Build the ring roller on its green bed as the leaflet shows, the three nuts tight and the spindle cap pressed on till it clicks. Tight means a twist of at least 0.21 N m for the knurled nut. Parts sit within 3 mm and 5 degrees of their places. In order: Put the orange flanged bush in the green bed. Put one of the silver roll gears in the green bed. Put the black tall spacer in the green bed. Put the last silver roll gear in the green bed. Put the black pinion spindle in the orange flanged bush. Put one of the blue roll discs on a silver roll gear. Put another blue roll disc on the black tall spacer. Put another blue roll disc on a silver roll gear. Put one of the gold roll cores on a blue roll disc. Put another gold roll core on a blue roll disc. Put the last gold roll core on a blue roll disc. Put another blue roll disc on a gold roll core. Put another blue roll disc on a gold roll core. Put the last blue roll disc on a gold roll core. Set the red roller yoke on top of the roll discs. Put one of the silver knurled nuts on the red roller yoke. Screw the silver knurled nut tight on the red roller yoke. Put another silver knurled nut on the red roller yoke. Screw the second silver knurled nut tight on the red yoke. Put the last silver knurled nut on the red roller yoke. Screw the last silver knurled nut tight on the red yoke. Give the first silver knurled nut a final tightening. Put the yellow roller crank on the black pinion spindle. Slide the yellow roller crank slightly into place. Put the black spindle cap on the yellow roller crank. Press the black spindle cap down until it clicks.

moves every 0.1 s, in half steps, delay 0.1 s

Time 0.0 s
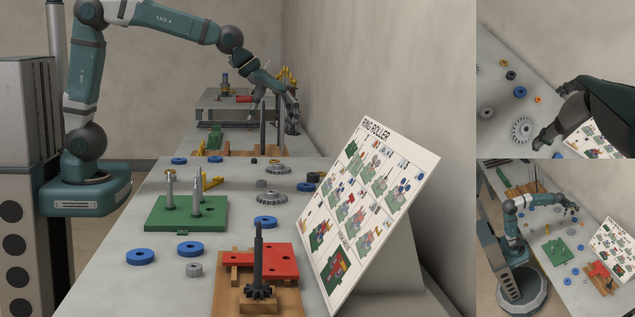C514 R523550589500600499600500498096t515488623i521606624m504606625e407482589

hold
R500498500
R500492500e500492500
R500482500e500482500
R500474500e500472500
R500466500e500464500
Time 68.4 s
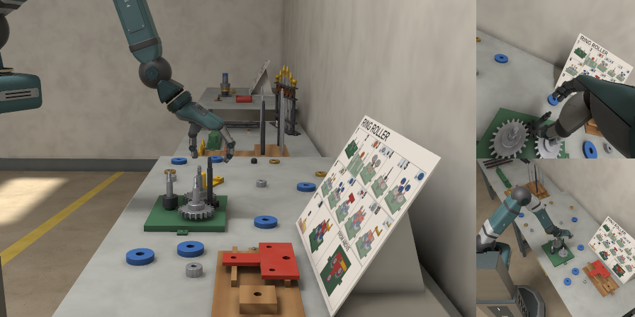C514 R485564551507598519595499469068t515505624i524588626m506588625e414434549

R574504468488490503500
R576548467488488503500
R570574468488488503500
R560584472489490502500
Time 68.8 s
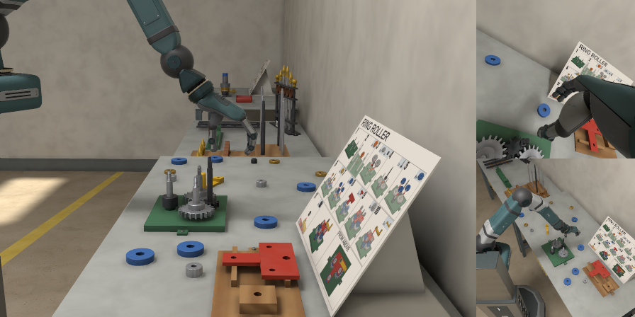C514 R498562545504599512597499476068t515505624i524588626m506588625e418438546

R557588471489490502500
R554586473489490502500
R550578475491492501500
R542564480494492501500
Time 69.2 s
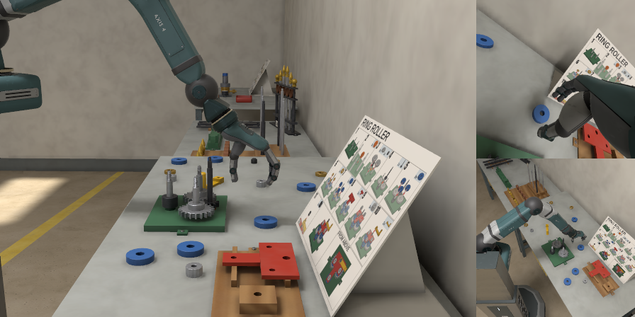C514 R512582539501600504599500484068t515505624i524588626m506588625e431460543

R533550485494494501500
R520534491
R509516495
R502504499499500498500
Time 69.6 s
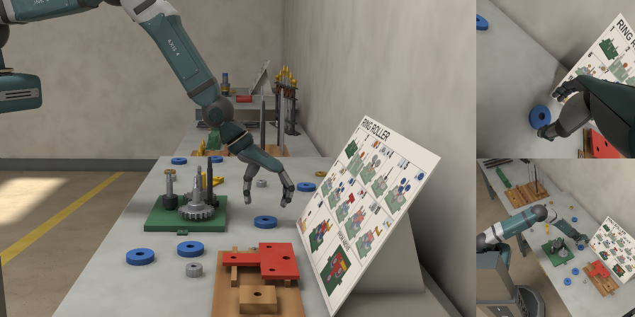C514 R518591536499600500599501487068t515505624i524588626m506588625e434469542

hold
hold
R500516500
R499532498
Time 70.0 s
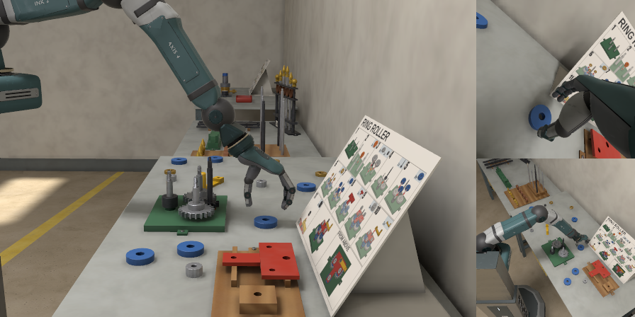C514 R518591536500600500599500488068t515505624i524588626m506588625e434469542

R499542498
R500540500
R500532500
R500522500
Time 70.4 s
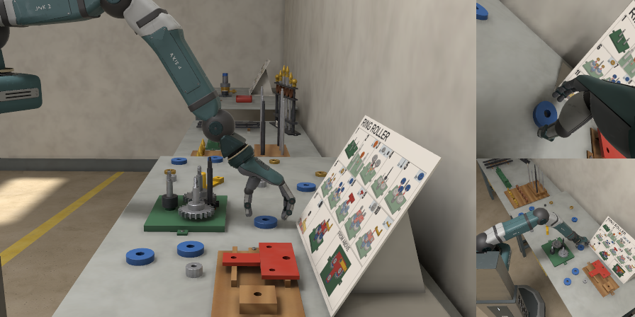C514 R518598535500600500599500488068t515505624i524588626m506588625e436476542

hold
R500504500
hold
hold
Rt500505500i500496500m500495500
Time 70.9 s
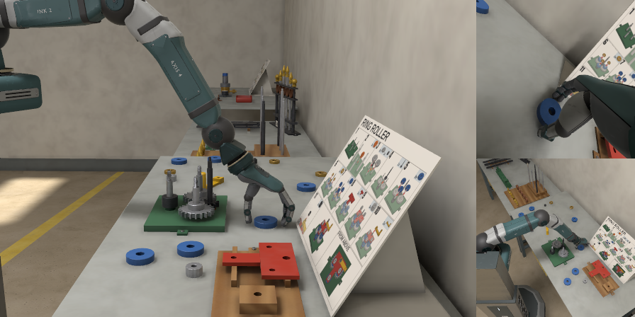C514 R518601535500600500599500488068t515505624i524588626m506588625e436478542

hold
Rt500505500i500496500m500495500
Rt500504500i500496500m500495500
Rt500504500i500496500m500495500
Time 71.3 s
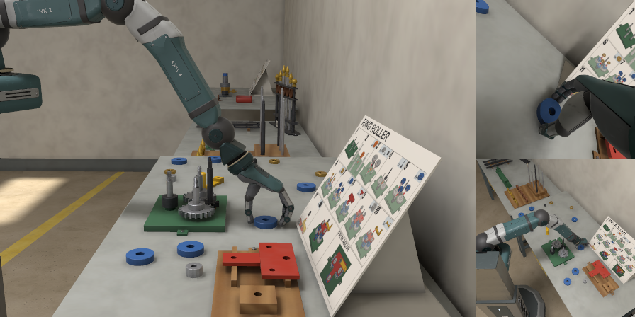C514 R518601535500600500599500488058t515510624i524584626m506582625e436478542

Rt500499500i500495500m500495500
Ri500495500m500495500
Ri500495500m500495500
Ri500495500m500501500
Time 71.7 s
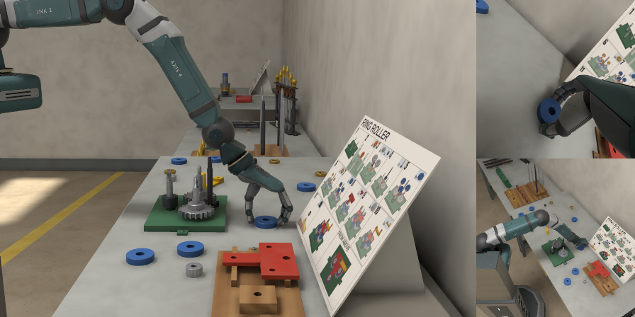C514 R518601535500600500599500488053t515509624i524578626m506577625e436478542

Ri500495500
Rt500501500i500499500m500499500
Rt501508500i500497499m500495499
Rt501514499i500495499m500492499
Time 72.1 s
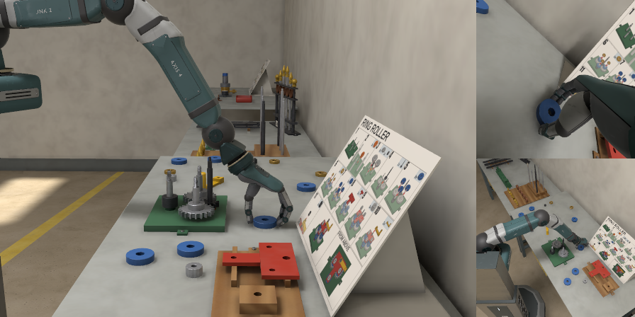C514 R518601535500600500599500488053t515508624i524576626m506577625e436478542

Rt501517498i499492498m500492498
R500494500
R497472502t501517498i499490499m500491498
R491444505i499490499
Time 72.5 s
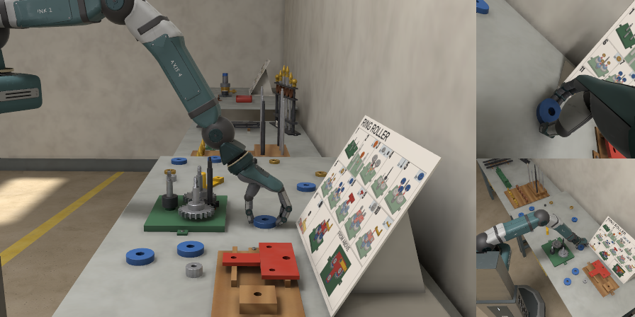C514 R518601535500600500599500488049t515511624i524575625m506575625e436478542

R480420514500498500500
R468406524500496500500
R453402535500494500500
R444404542500494500500
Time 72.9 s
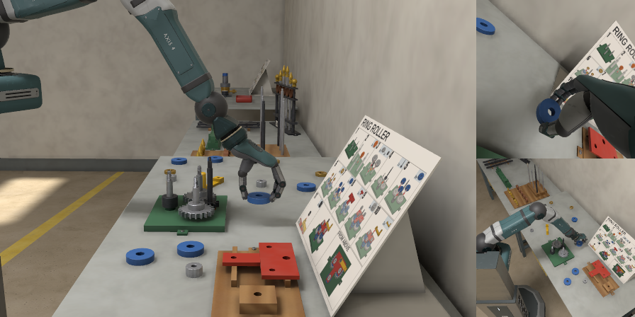C514 R513585539501600500599499489049t515511624i524575626m506575625e432464543

R440406544501492502500
R440406544499492503500
R433414548499492503500
R426428555501490502500
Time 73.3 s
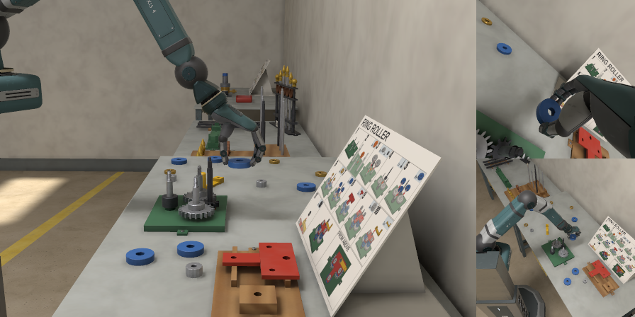C514 R499564549500600500600500495049t515511624i524575626m506575625e419439549

R415454564501488502500
R411486566501486502500
R424526556501488502500
R444556542501490502500
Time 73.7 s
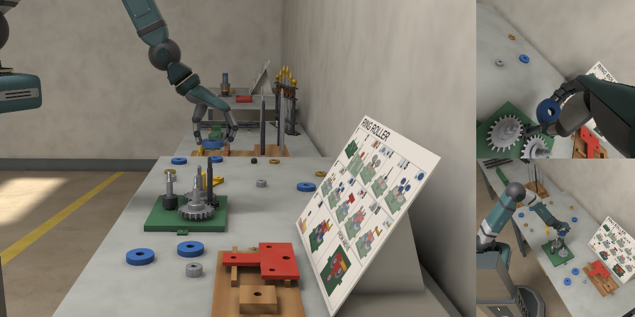C514 R484559559501600500600499503049t515511624i524575626m506575625e411431553

R463562528501494502500
R477550520500496500500
R486528513500498500500
hold
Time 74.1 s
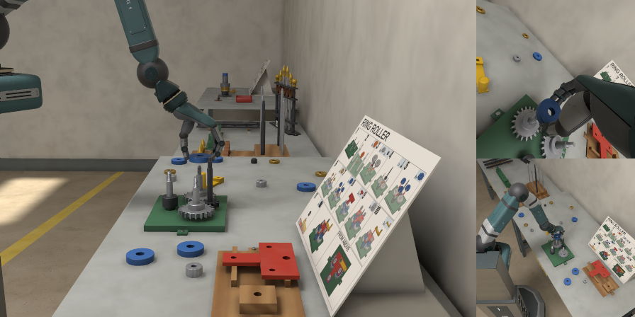C514 R477570564500600500600500507049t515511624i524575626m506575625e415435556

hold
hold
R500508500
R503520501503502501500
R503530501
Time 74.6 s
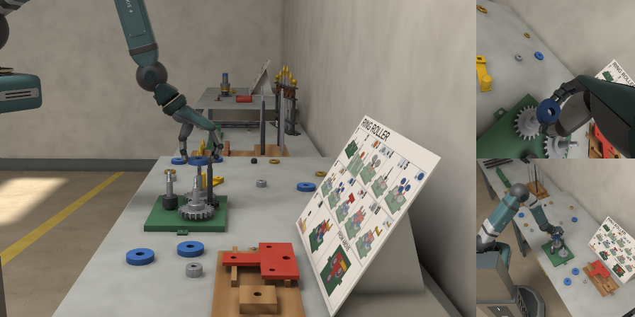C514 R476572565500600500600500507049t515511624i524575626m506575625e416436557

R502532499
R500538500500500500500
R500542500
R500544500
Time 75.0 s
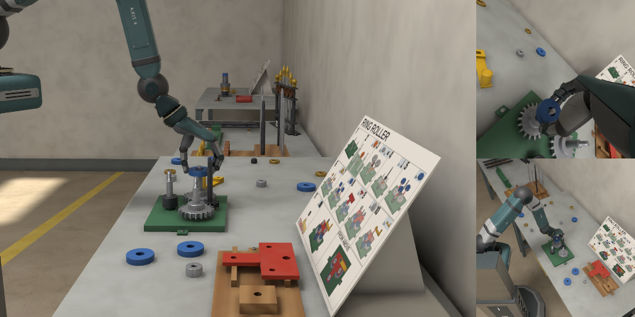C514 R477580565499600501600500506049t515511624i524575626m506575625e421442557

R500542500
R498534501
R498524501
hold
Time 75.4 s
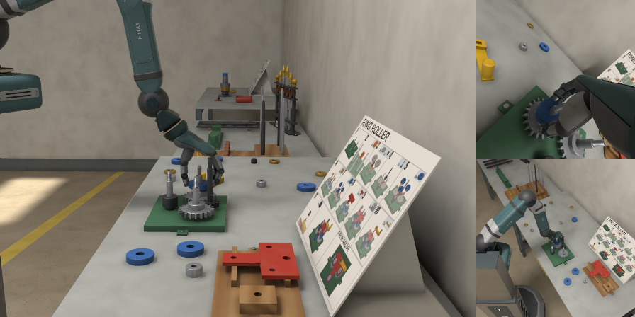C514 R477588565499600501600500506049t515511624i524575626m506575625e426449557

R500502500
hold
hold
R500500500t500509499i500495499m500496499
Rt499500500i500499500m500499500
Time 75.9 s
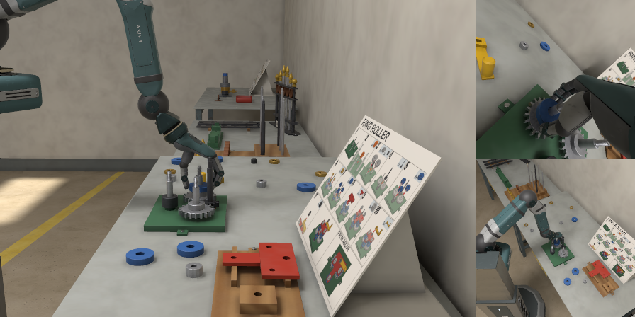C514 R477589565500600501600500506049t515511624i524575626m506575625e427451557

R500498500t500498500i500502500m500502500
Rt500496500i500505500m500505500
Rt501491500i500514500m500514500
hold
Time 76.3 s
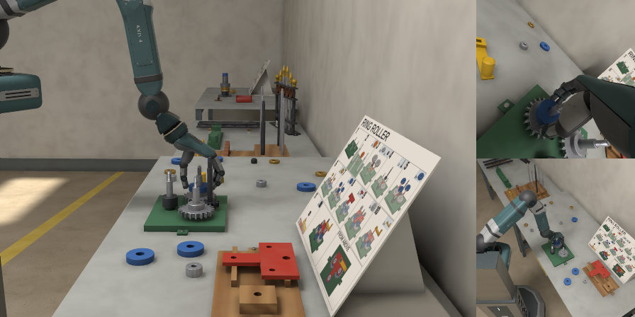C514 R477589565500600501600500506056t515507624i524578626m506578625e427451557

Rt500498500i500508500m500508500
Rt500503500
R500486500
R500460500
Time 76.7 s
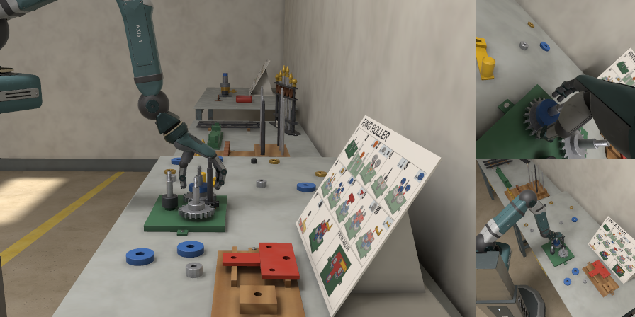C514 R477588565500600501600500506070t515503624i524589626m506588626e427451557

R500432500
R499410498t500501500
R498398489500502500500
R498396473500506500500
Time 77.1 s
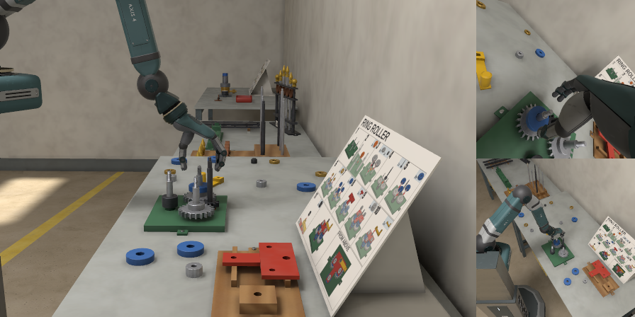C514 R477574565500600501600500506068t515505624i524589626m506588626e420440557

R499416447500512500500
R500448417500518500500
R500490398498522501500
R502526392498524501500
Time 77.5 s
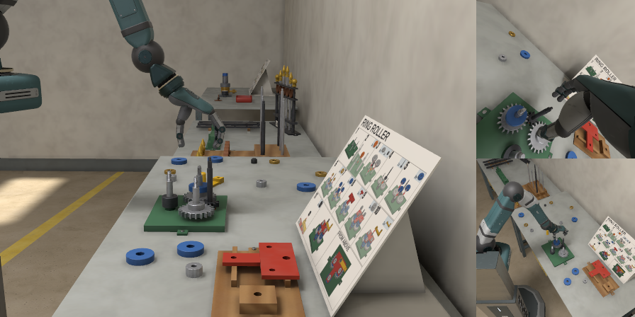C514 R476559552500600501600500496068t515505624i524589626m506588626e408428552

R502548392500524500500
R501558395500524500500
R498562394498522501500
R498562394498520501500
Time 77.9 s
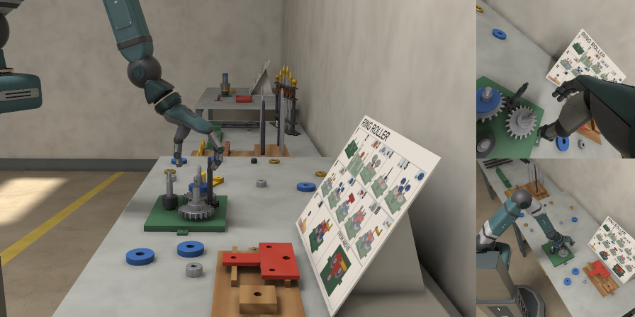C514 R477569532500600501598500479068t515505624i524589626m506588626e413434541

R498562397497520499500
R499560399499520498500
R498558402499520498500
R499554408500518500500
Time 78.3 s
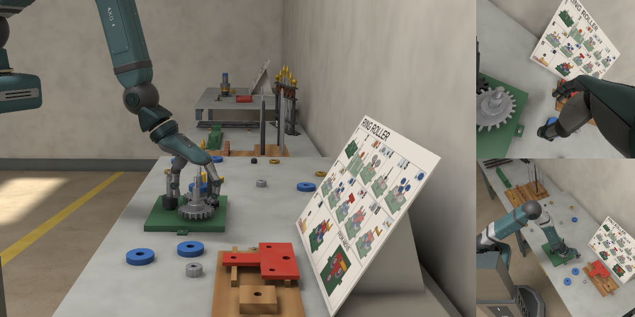C514 R477581511500600501594500465068t515505624i524589626m506588626e419445529

R498546422500514500500
R499536438497510499500
R496522458499506498500
R497510479
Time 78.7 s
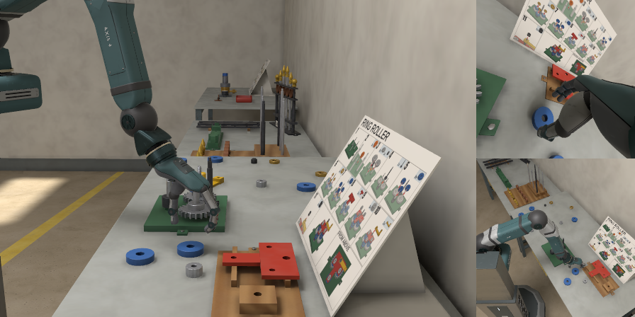C514 R477590497500600500590500457068t515505624i524589626m506588626e421454520

R499502494500502500500
hold
hold
R499516498
R499532498
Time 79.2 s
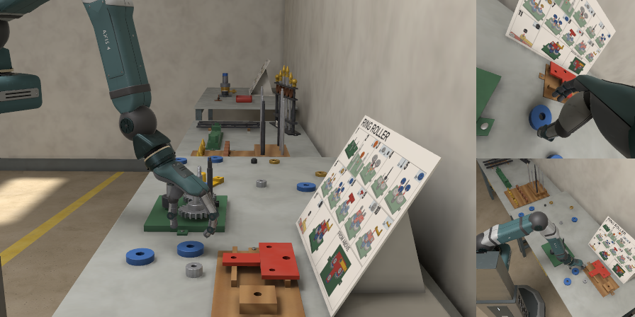C514 R477591495500600500590500456068t515505624i524589626m506588626e422456518

R499542498
R500540500
R500532500
R500522500
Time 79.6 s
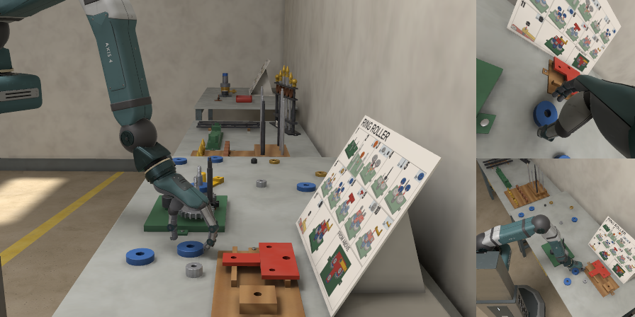C514 R477598495500600500590500456068t515505624i524589626m506588626e424462517

R500512500
hold
hold
hold
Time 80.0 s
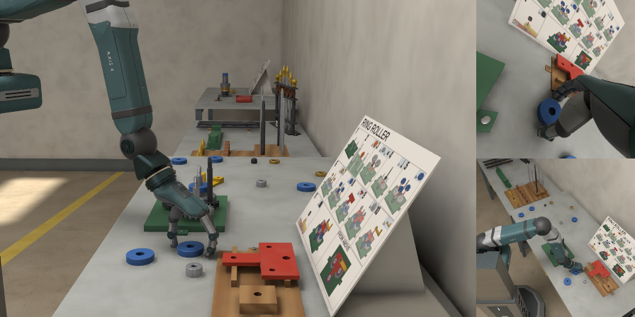C514 R477601495500600500590500456068t515505624i524589626m506588626e425465516

Rt500505500i500497500m500495500
hold
Rt500505500i500497500m500495500
Rt500505500i500496500m500495500
Rt500505500m500495500
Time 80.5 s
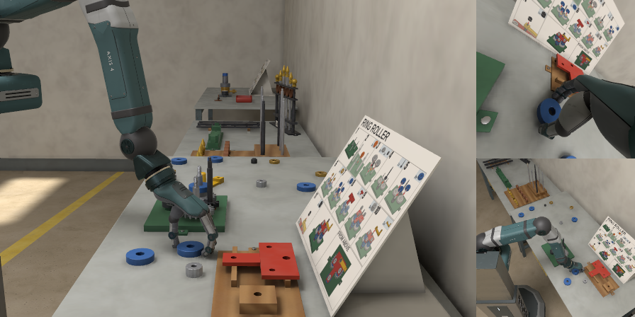C514 R477601495500600500590500456059t515510624i524586626m506583626e425465516

Rt500499500i500496500m500495500
Ri500496500m500495500
Ri500496500m500499500
Rt500499500i500495500
Ri500494500
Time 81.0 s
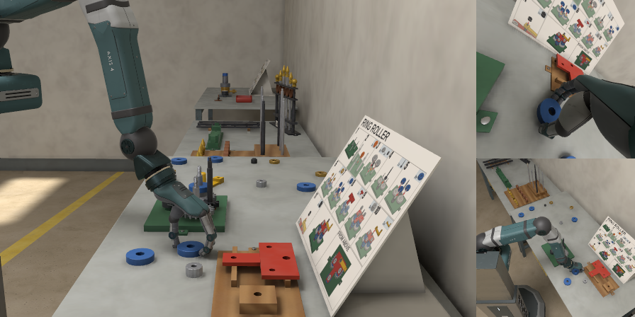C514 R477601495500600500590500456054t515510624i524580626m506578626e425465516

Ri500494500
Rt500504500i499498499m500497499
Rt500511500i499497499m500495499
Rt501518498i499494498m500492498
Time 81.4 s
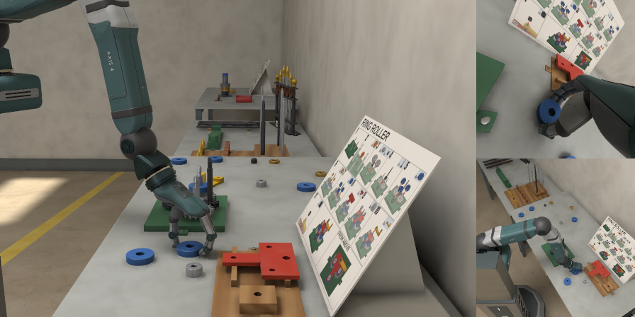C514 R477601495500600500590500456052t515510624i524576626m506577625e425465516

R499486503i499492499
R499464505t501517498i499491499m500492498
R495442519500496500500i499490499m500491498
R487428540500492500500
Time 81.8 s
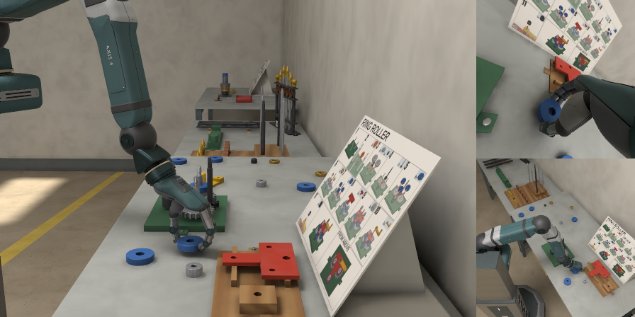C514 R476597496500600500590500456049t515512624i524577625m506577625e424462517

R478430562500490500500
R474436578500486500500
R473442588500484500500
R473444592500482500500
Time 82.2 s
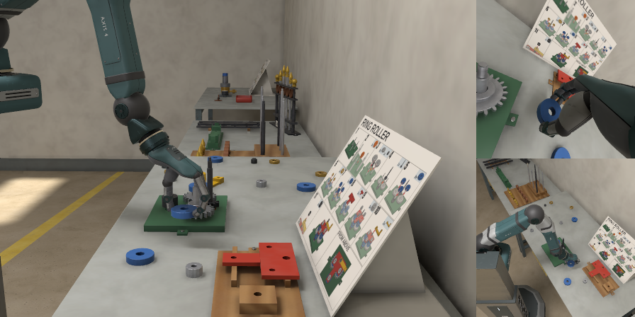C514 R472583509500600500593500464049t515512624i524576625m506576625e420448524

R471446593500482500500
R471446593501482502500
R472448595501480502500
R472452598501478502500
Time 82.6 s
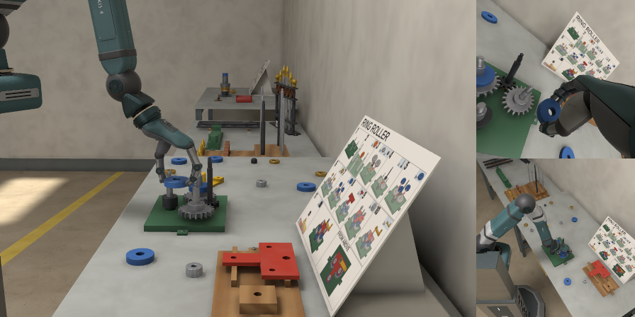C514 R465571529500600500598500478049t515512624i524576625m506576625e413434538

R471468596501478502500
R472488591503480501500
R479508575502482499500
R485520557500486500500
